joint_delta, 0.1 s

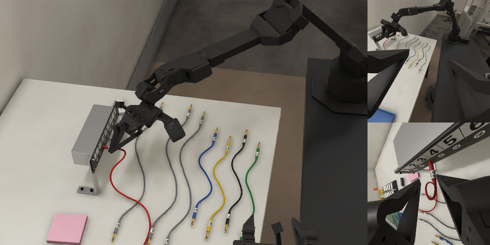R joints 35 43 56 9 37 -138, 616 -63 103, 53 48 -70, -3 -82 -58, 28. L joints 15 -40 136 73 64 83, 242 239 284, 17 -94 -31, -98 -13 -14, 66. Camera 247 871 1130, 15 -70 -70, -98 -17 -5

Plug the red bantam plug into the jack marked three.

R500498506501500500500
